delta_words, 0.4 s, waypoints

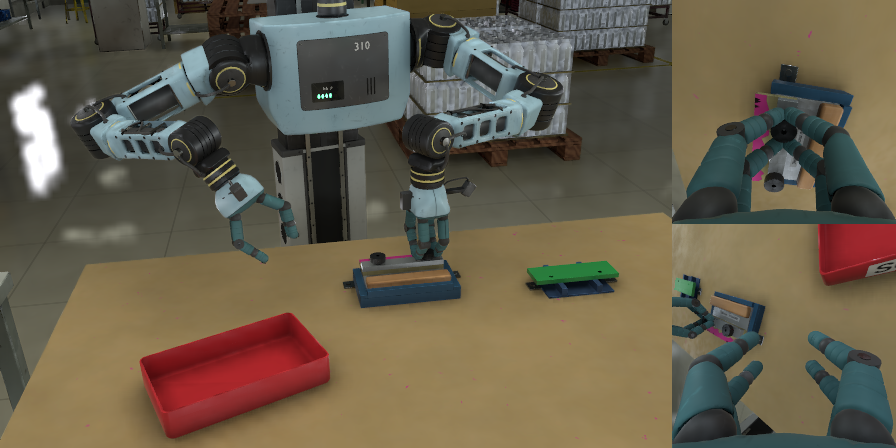R -129 514 1056, 56 81 -17, -79 47 -39, 50, tips 19 -33 131, 19 33 131, -19 33 131, -19 -33 131. L 140 572 1115, 0 100 1, 26 1 -97, 0, tips 19 7 130, 19 -6 130, -19 -8 131, -19 6 130. Base. Camera 1412, -2 42 91, 100 5 0

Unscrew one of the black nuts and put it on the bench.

R right 0 open 1t500500500i500501500m500501500r500499500 L up 1 ccw 35t500493497i500510495m500511495r500491495
